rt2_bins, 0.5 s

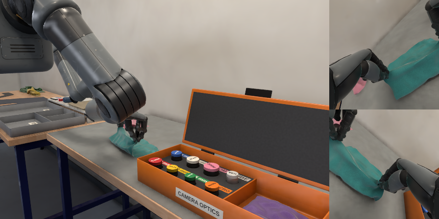R 433 -94 72, 12 -1 -99, 99 -7 12, 0, tips 17 39 124, 24 50 125, 6 45 124, -14 42 56. L 485 95 80, 13 -4 -99, -95 27 -14, 0, tips 16 -40 124, 24 -48 124, 6 -52 126, -14 -43 56. Camera -159 -885 397, 67 71 -21, 73 -68 0

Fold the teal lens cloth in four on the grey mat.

0 149 124 111 130 134 122 255 128 128 128 128 128 128 128 128 128 128 128 128 160 119 109 130 135 121 255 128 128 128 128 128 128 128 128 128 128 128 128
